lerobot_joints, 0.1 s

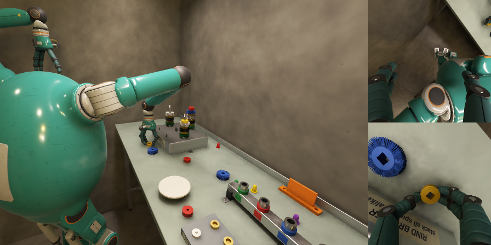R joints 104 57 -112 114 91 -55 -14, 402 -170 16, 1 0 -100, 3 100 0, 32, tips 0 -25 145, 12 25 146, -12 24 146. L joints 36 137 20 119 -25 102 -45, 189 266 427, 0 0 -100, 0 -100 0, 126, tips 0 75 145, 12 -74 147, -12 -74 147. Torso joints 481. Base. Camera -442 -690 489, 89 32 -33, 35 -94 3
{"right_j1.pos": 103.5, "right_j2.pos": 56.9, "right_j3.pos": -111.8, "right_j4.pos": 113.5, "right_j5.pos": 90.7, "right_j6.pos": -54.9, "right_j7.pos": -14.0, "right_grip.pos": 25, "right_thumb_x.pos": 0.0, "right_thumb_y.pos": -24.7, "right_thumb_z.pos": 144.9, "right_index_x.pos": 11.5, "right_index_y.pos": 25.0, "right_index_z.pos": 145.9, "right_middle_x.pos": -11.5, "right_middle_y.pos": 23.7, "right_middle_z.pos": 146.0, "left_j1.pos": 35.8, "left_j2.pos": 136.6, "left_j3.pos": 20.2, "left_j4.pos": 119.1, "left_j5.pos": -24.9, "left_j6.pos": 101.8, "left_j7.pos": -44.8, "left_grip.pos": 100, "left_thumb_x.pos": 0.0, "left_thumb_y.pos": 75.1, "left_thumb_z.pos": 145.4, "left_index_x.pos": 11.5, "left_index_y.pos": -74.0, "left_index_z.pos": 146.6, "left_middle_x.pos": -11.5, "left_middle_y.pos": -74.0, "left_middle_z.pos": 146.5, "t1.pos": 480.7, "forward.pos": 0.0, "left.pos": 0.0, "turn_left.pos": 0.0}

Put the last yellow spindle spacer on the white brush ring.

{"right_j1.pos": 103.4, "right_j2.pos": 56.9, "right_j3.pos": -111.9, "right_j4.pos": 113.5, "right_j5.pos": 90.4, "right_j6.pos": -54.7, "right_j7.pos": -14.0, "right_grip.pos": 13, "right_thumb_x.pos": 0.0, "right_thumb_y.pos": -3.1, "right_thumb_z.pos": 136.9, "right_index_x.pos": 11.5, "right_index_y.pos": 7.2, "right_index_z.pos": 140.9, "right_middle_x.pos": -11.5, "right_middle_y.pos": 5.9, "right_middle_z.pos": 141.0, "left_j1.pos": 35.8, "left_j2.pos": 136.7, "left_j3.pos": 20.3, "left_j4.pos": 119.0, "left_j5.pos": -24.9, "left_j6.pos": 101.9, "left_j7.pos": -44.8, "left_grip.pos": 100, "left_thumb_x.pos": 0.0, "left_thumb_y.pos": 75.1, "left_thumb_z.pos": 145.4, "left_index_x.pos": 11.5, "left_index_y.pos": -74.0, "left_index_z.pos": 146.6, "left_middle_x.pos": -11.5, "left_middle_y.pos": -74.0, "left_middle_z.pos": 146.5, "t1.pos": 480.5, "forward.pos": 0.1, "left.pos": 0.0, "turn_left.pos": 0.0}
